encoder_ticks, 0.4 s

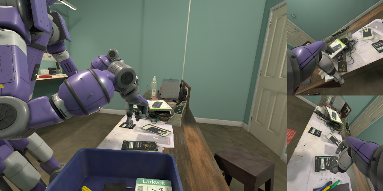R joints 28 28 -1 117 49 -84 -24, 436 -204 103, 0 0 -100, 74 68 0, 15, tips 17 25 106, 17 67 108, 6 43 74, -10 40 66. L joints 40 28 4 118 40 -96 -5, 483 257 191, 0 0 -100, -94 34 0, 96, tips 15 12 123, 21 -106 124, 4 -106 125, -13 -107 122. Torso joints 454. Base. Camera 309 -752 329, 27 94 -20, 96 -27 5
2362,2372,2035,3381,2602,1095,1772,15,17,25,106,17,67,108,6,43,74,-10,40,66,2509,2368,2093,3391,2501,952,1990,96,15,12,123,21,-106,124,4,-106,125,-13,-107,122,454,0,0,2048

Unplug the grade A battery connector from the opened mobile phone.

2442,2407,1991,3227,2735,1099,1554,11,18,27,106,17,65,108,6,43,74,-10,40,65,2509,2368,2093,3391,2501,952,1990,96,15,12,123,21,-106,124,4,-106,125,-13,-107,122,454,0,0,2048
